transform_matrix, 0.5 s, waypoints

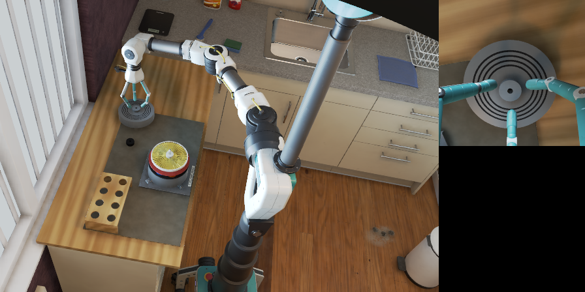R 486 -640 83, -4 9 -99, -77 -64 -2, 50, tips 0 -32 199, 27 15 200, -27 16 200. Base. Camera 387 827 1610, -14 -62 -77, -99 5 14
matrix: 0.641 -0.766 -0.045 0.486 -0.761 -0.642 0.090 -0.640 -0.098 -0.023 -0.995 0.083; gripper: 0.050; thumb: 0.000 -0.032 0.199; index: 0.027 0.015 0.200; middle: -0.027 0.016 0.200
base: 0.000 0.000 0.000

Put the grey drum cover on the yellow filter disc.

matrix: 0.642 -0.765 -0.039 0.485 -0.760 -0.643 0.093 -0.633 -0.097 -0.030 -0.995 0.058
